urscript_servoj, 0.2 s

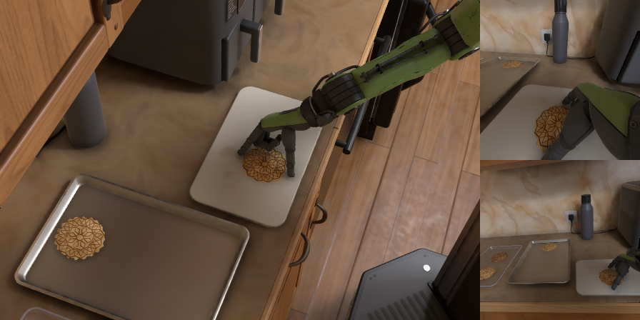R joints -17 26 107 -46 80, 443 -304 930, 41 33 -85, 62 -78 0, 72, tips 15 -12 123, 15 106 124, 6 44 75, -10 40 66. Torso joints 886. Camera 891 469 2169, -26 -52 -81, -91 41 3
servoj([-0.3035, 0.4457, 1.8591, -0.8000, 1.3958])
rq_move(64)
set_thumb([0.015, -0.012, 0.123])
set_index([0.015, 0.106, 0.124])
set_middle([0.006, 0.044, 0.075])
set_ring([-0.010, 0.040, 0.066])
set_torso([0.886])

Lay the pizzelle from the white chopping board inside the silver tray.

servoj([-0.3028, 0.4466, 1.8585, -0.8006, 1.3964])
rq_move(85)
set_thumb([0.015, -0.004, 0.124])
set_index([0.015, 0.098, 0.125])
set_middle([0.006, 0.043, 0.075])
set_ring([-0.010, 0.040, 0.067])
